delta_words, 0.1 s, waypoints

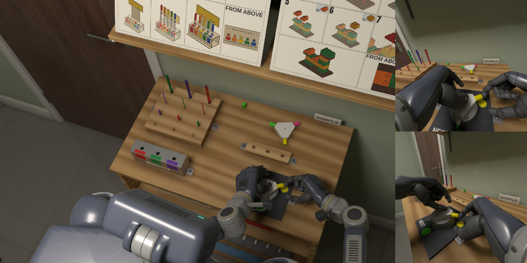R 89 1410 578, -73 66 18, -8 -34 94, 12, tips 15 28 125, 15 67 126, 7 43 74, -9 40 66, -21 40 59. L 24 1381 608, 52 79 33, 12 31 -94, 9, tips 17 -30 124, 16 -65 125, 6 -44 74, -10 -40 66, -21 -39 59. Base. Camera 1445, -12 86 50, 99 14 0

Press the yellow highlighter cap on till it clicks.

R left 10 down 2 near 1 ccw 3 close 1t500499500i501497500m500501500r500500499l500500500 L left 2 down 12 cw 1 tipleft 1 open 23t488523501i500499500m500500500r500500500l499500500 B500500500
